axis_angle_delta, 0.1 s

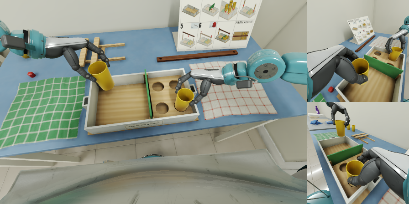R 362 -138 114, -33 47 -82, 82 57 0, 50, tips 16 12 124, 21 78 125, 4 77 125. L 432 145 196, -29 -50 -82, -86 50 0, 50, tips 15 -11 124, 21 -77 125, 4 -77 125. Base. Camera 146 -5 489, 47 -4 -88, -8 -100 0

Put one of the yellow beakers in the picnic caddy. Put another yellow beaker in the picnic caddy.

right position: 0.0 0.0 -0.5; gripper: 3.6; thumb: 0.0 1.0 -0.1; index: 0.0 -0.7 -0.1; middle: 0.0 -0.3 -0.1
left position: 0.0 0.0 0.0; gripper: 3.6; thumb: 0.1 -1.0 -0.1; index: 0.0 0.6 -0.1; middle: 0.0 0.5 -0.1
